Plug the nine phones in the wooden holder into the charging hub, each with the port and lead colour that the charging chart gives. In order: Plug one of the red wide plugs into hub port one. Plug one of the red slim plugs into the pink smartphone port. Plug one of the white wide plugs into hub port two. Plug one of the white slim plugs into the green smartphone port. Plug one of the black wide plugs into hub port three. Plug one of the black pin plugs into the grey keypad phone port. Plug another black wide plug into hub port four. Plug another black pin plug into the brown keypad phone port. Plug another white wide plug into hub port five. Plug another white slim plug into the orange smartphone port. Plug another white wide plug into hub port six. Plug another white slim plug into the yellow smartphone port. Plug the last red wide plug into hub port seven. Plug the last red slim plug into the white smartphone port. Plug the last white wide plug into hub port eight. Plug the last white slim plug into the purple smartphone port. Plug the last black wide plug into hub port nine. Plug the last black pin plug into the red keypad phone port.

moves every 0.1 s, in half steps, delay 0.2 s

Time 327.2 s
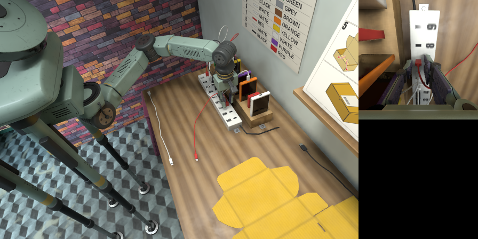C548 R520679425500600501405500470028e443626471

R509384474
R498372486497500500518
R475388474498502501500
R453416451498506501500
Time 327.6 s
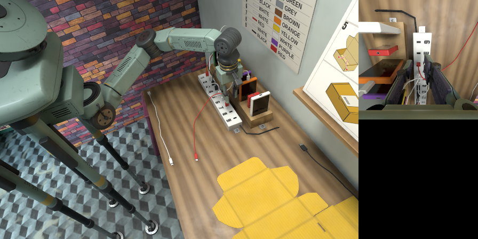C548 R521657419500600500405500470028e446616465

R431468425500510500500
R415508409500512500500
R407532403501512502500
R407536406500510503500
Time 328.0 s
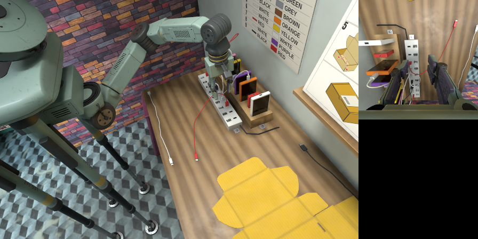C548 R508648405501600500403501476046e444610465

R408538405498510501500
R410544406498512501500
R423564419498510501500
R440586438497508503500
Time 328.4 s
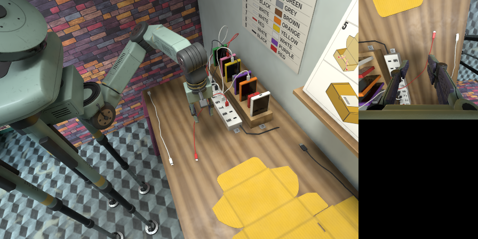C548 R488656385501600501401501483046e445609463

R463604463
R482608481498502501500
R495592494
R499568498
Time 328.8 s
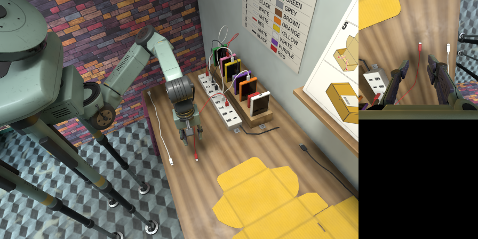C548 R480675377500600500401500487046e450615462

R500536500
hold
hold
hold
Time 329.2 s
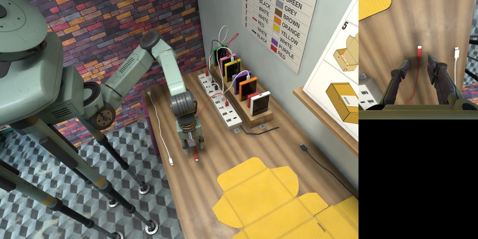C548 R480685376500600500401500487046e451619462

hold
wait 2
R499514498500502500473
R499526496500504500500
R498530494500504500500
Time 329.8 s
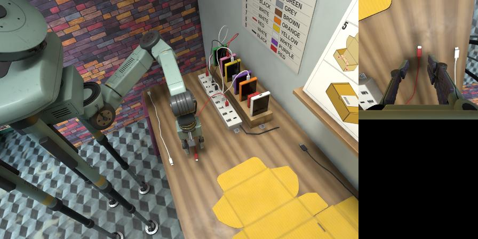C548 R480686376500600500401500487045e451620462

R499524496500504500500
R499516498
R500508500
R500512500
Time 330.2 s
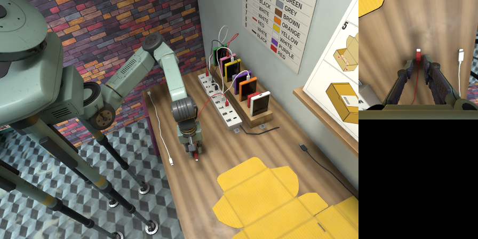C548 R479691375500600500400500490018e453622461

R500520500
R500516500
hold
hold
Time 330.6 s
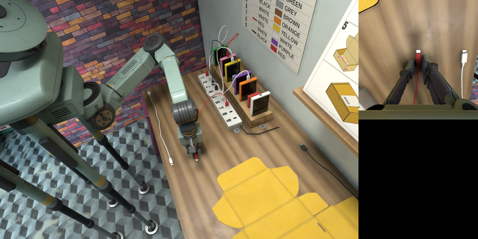C548 R479694376500600500400500490019e453624462

R500500500500500500490
hold
hold
hold
hold
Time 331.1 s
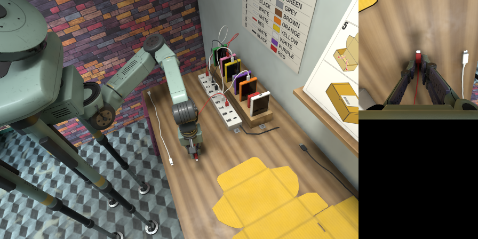C548 R479694375500600500400500490012e453624462

hold
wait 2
R500474500
R500444500
R500410500
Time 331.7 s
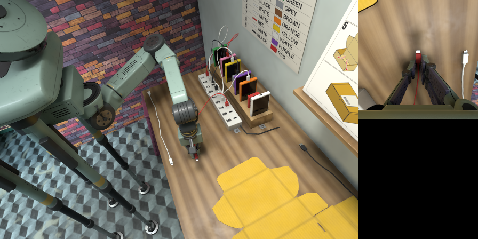C548 R479694376500600500400500490011e453623462

R503390503500496500500
R512386514500476500500
R522402529501452502500e481474506
R531442542501432502500e485498513
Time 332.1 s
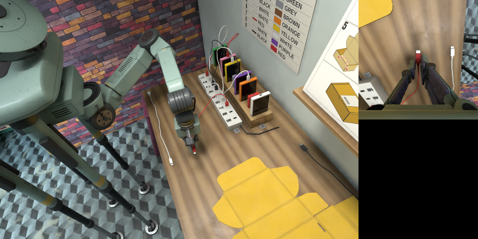C548 R480674376501600500401500487011e449613462

R536482548500420503500e479498518
R540498553500412500500e472484516
R538500551502412499500e479496515
R538500551502414499500e487510516
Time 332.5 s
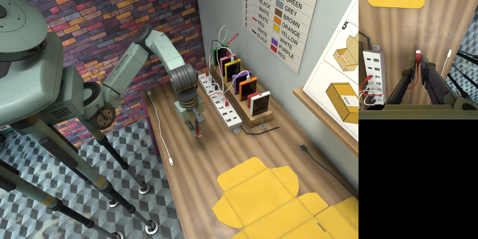C548 R486663385499600499420499440011e444611465

R538502551500414500500e485502513
R538500551500414500500e479488510
R537504553500414500500e489508512
R536524548500418500500e496524514
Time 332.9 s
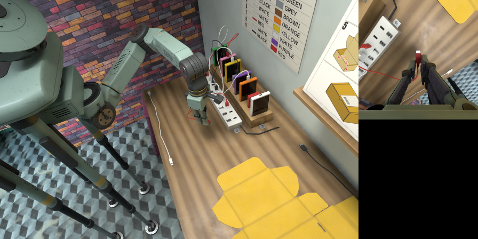C548 R495664395500600499471499404011e440611468

R532552544500426500500e498524513
R520578527502454499500e501526510
R508594512502480499500
R501584502
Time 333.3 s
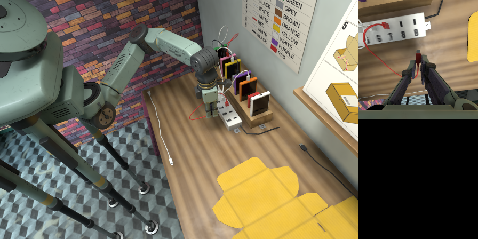C548 R502671405499600499526499403011e440616471

R500560500502500499500
R500532500
hold
hold
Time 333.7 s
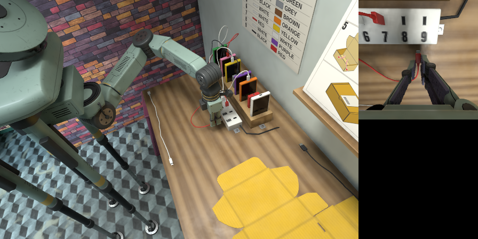C548 R502687406500600500530500405011e441622472

hold
R507502502
R515504505
R518502506
R515496505
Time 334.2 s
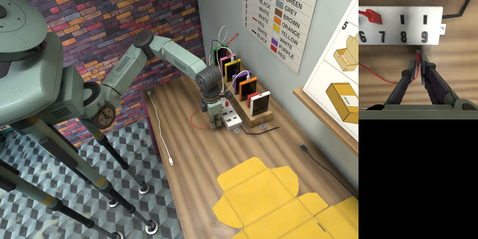C548 R503687406500600500530500405011e442622471

R511488504499500498500
R511482504499498498500
R515480505
R519482507
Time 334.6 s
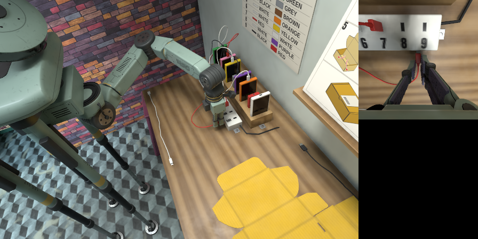C548 R505686406499600499530500405012e442622471

R521486509
R523488509
R522492507
R519494507
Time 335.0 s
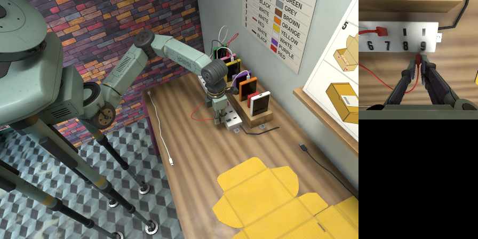C548 R508683407499600499530499405012e443621470

R512498505
R507496502500500497490
R497480500500504497500
R490462498500512497500
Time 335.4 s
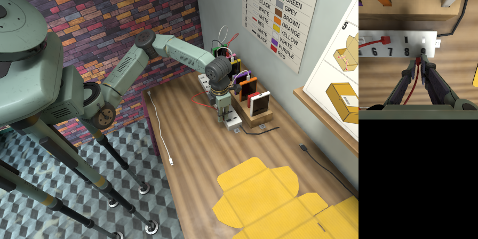C548 R511682408499600499531499405012e444621469

R486446496500536500500
R489438496501562502500
R492430496501582502500
R492428496500588500500
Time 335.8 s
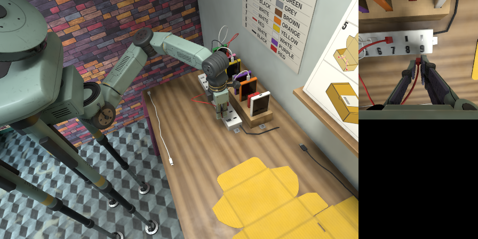C548 R509673408501600499513499401011e442617469

R489426496500592500500
R489426496500594500500
R492426496500594500500
R495428504501590502500
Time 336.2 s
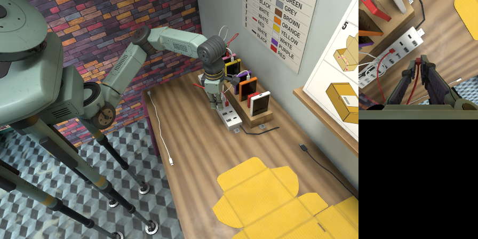C548 R507658407501600499451500413011e443615468

R510422528504584502500e501468483
R534420552504570502500e502460477
R566436565504540502500
R593460563507516502500
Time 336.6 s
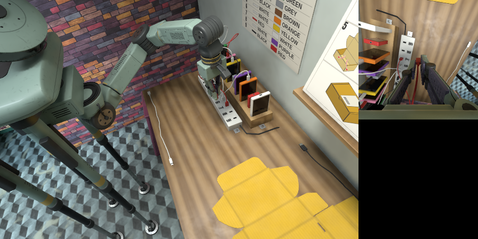C548 R508641411500600500409500458011e443610465

R617492527
R625516480
R626534456
R611542455
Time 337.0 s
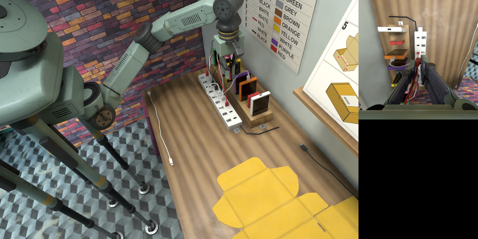C548 R528635419498600502405498470011e456609449

R573550469
R537552482
R512536495
hold
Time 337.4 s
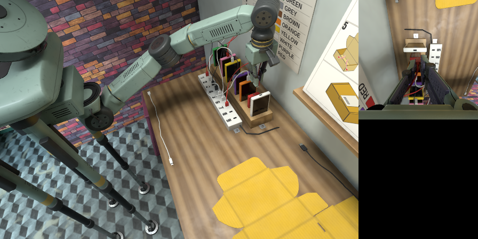C548 R547644411498600504405499470011e467613434

R502502499
hold
hold
hold
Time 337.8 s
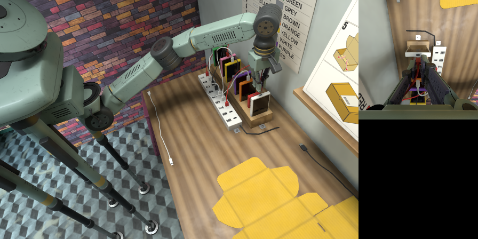C548 R548647411499600504405500470011e467614435

hold
R500502500
R502506499501500502500
R503510497
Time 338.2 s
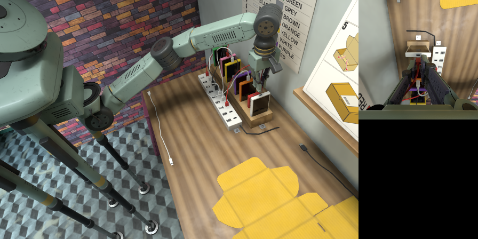C548 R548647411499600504405500470011e467614435

R503510495504500502500
R502510496
R500510497
R500512500
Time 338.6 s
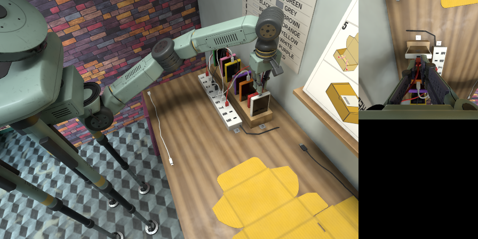C548 R549649410498600506405500470011e468615433

R500512500
R500514500
R500518500
R500522500
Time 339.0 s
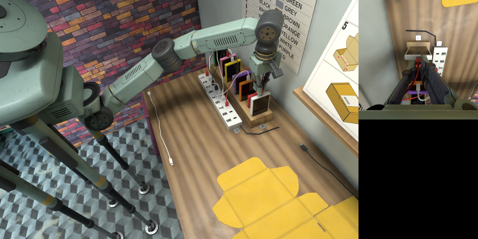C548 R548650410499600506405500470011e468615434

hold
hold
hold
hold
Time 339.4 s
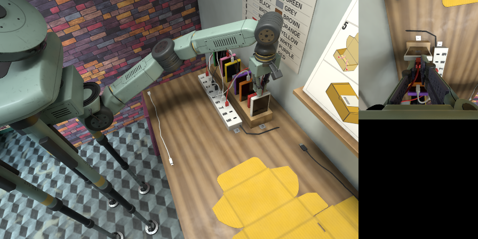C548 R548651410499600506405500470011e468616435

R501508502
R501504502501500502513
hold
R502500499
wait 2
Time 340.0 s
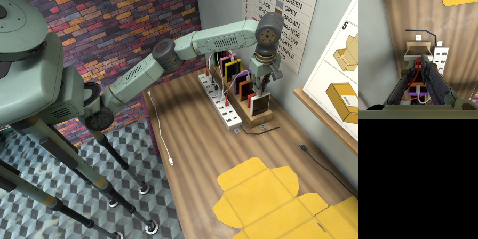C548 R549652410498600506405500470022e468616434

hold
hold
R500472500496500498500
R500446500493500498500
R499454498e501490486
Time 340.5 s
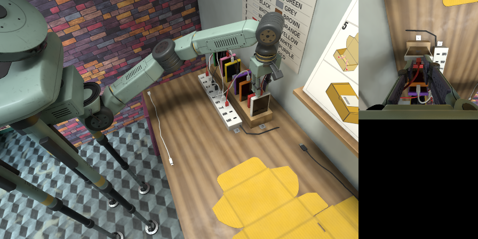C548 R549651410498600506405500470024e468615434

Re508510494
R500502500500498500526
R472496516497478500500
R428482535495448497500e444486600
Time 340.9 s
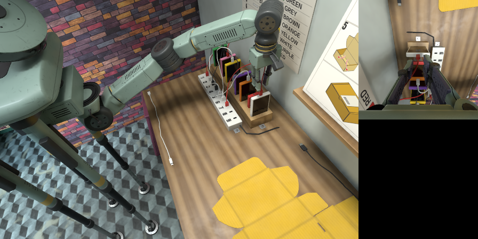C548 R549644410499600503405500470024e468615432

R392488555495422497500e412482635
R374504562497410500500
R370516563498406501500
R367520563497404503500
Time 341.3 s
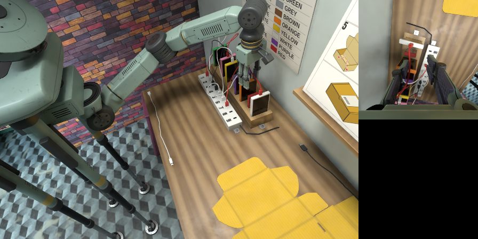C548 R533642418501600500424501435050e453613456

R366520564497402503500
R369518562498406504500
R367520563498404504500
R369518562498406504500
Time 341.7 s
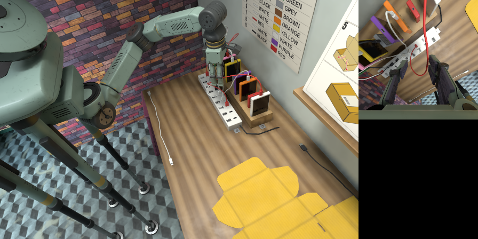C548 R506646431501600500483500401050e427611476

R367518563498404504500
R369518562500404503500e352506526
R367520563500402503500
R367520563498404501500
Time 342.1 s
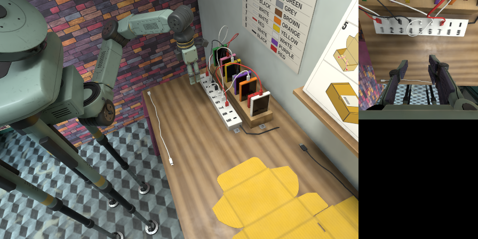C548 R479650444501600500549500413050e397610485

R370518563500406503500
R367518563500404503500
R369520562500404503500
R367522563498404501500
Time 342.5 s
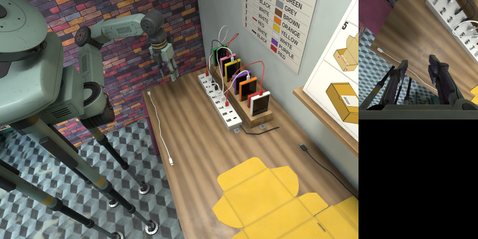C548 R452654458501600500593499464050e363610481

R376538558498412501500
R395562550500424503500e397540443
R431590533500448503500e435576479
R463610518500472503500e467600507
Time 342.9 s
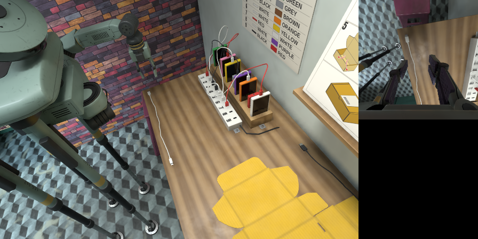C548 R426660471501600500596499527050e335615468

R487606506e485582513
R497582500e494550508
R499546498
R499518498500500500500
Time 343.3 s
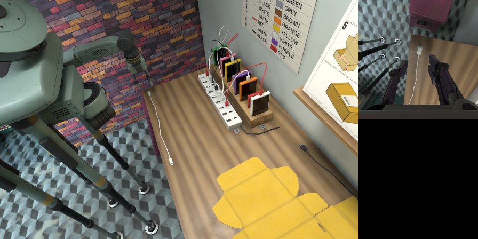C548 R419681474500600499589500545050e330631469

hold
hold
hold
hold
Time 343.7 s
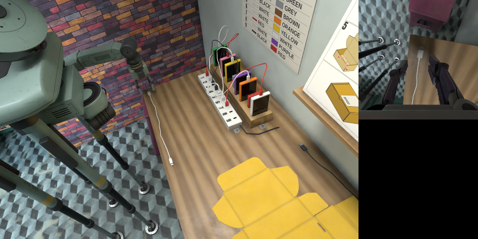C548 R419685474500600500589500545050e330633469

hold
R501520502500514500480
R503538503502526499500
R504544502502524499500
R501538502500514500500
R501522502
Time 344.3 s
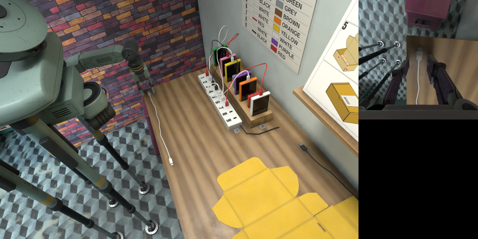C548 R420691475500600500594500533035e330637470

hold
hold
R500502500502500499482
hold
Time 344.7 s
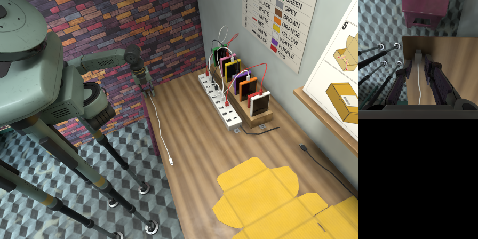C548 R420694475500600500595500531030e330638470

hold
hold
hold
hold
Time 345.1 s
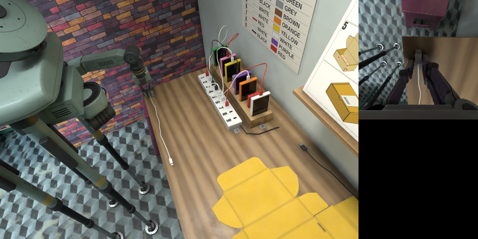C548 R420694475500600500595499531015e330638470

hold
R500500500500500500496
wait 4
R500472500
R500440500
R500402500
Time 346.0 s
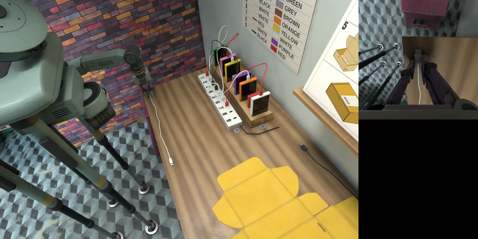C548 R420692475501600500595499531015e330637470

R506384495498504501500
R530386474498516501500e536410506
R559408450498530501500e559412520
R585448428500544500500
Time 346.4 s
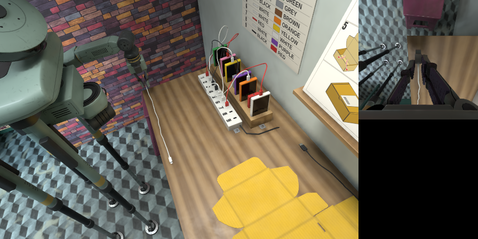C548 R422670472501600500597499526015e333624470

R600482417500554500500
R606498412500556500500e634490568
R608500408497558500500e648496560
R607500409497556500500e650490543
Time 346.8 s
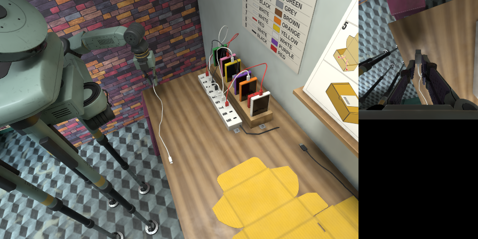C548 R441663456500600501600501491015e356614480

R608500408499558498500e657486527
R608500408500558497500e659488512
R610502407499558498500
R610502407499558498500
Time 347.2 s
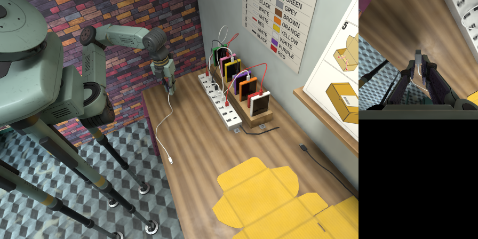C548 R463663437499600501588501452015e388611486

R607502409499556498500
R608500408500558497500
R605504411500556497500
R601520415500554497500
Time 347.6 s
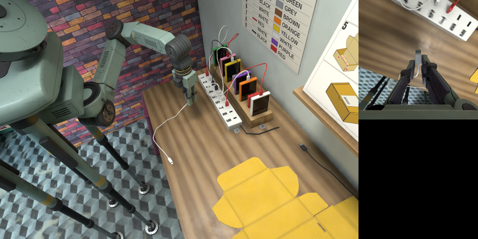C548 R485663418499600500561501421015e420610479

R590544426500546497500
R561576451499532498500e572548470
R529598475499516498500e539556493
R509592492e515546505
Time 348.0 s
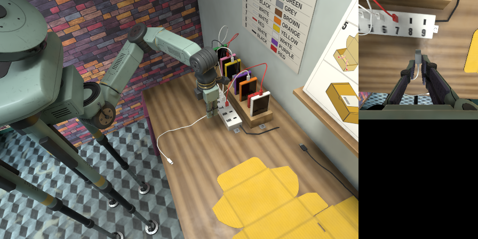C548 R503672402499600501532501405015e442616468

R502572499e506534508
R500538503
hold
R500500500
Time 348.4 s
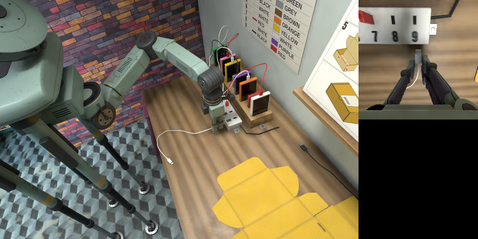C548 R504687401500600500530500405015e445623469

hold
R503500500
R508504504
R515506505
